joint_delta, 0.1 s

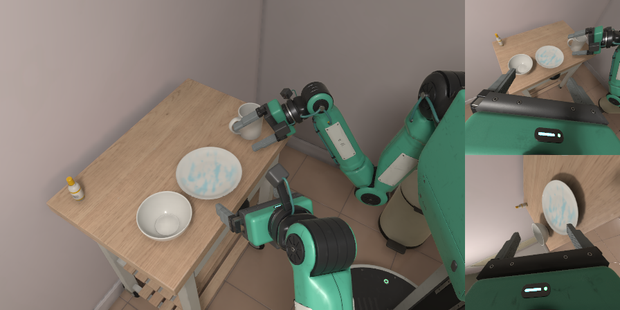R joints 4 5 22 140 -150 89 74, 510 -330 1024, 85 16 -50, -49 -10 -86, 99. L joints 64 28 -48 125 -116 75 12, 521 -24 1177, 39 -71 -58, -91 -40 -13, 110. Torso joints 673. Camera 561 339 1743, -1 -64 -77, -100 1 0

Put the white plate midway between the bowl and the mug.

R545515490503495543526511 L500500500501500501501500
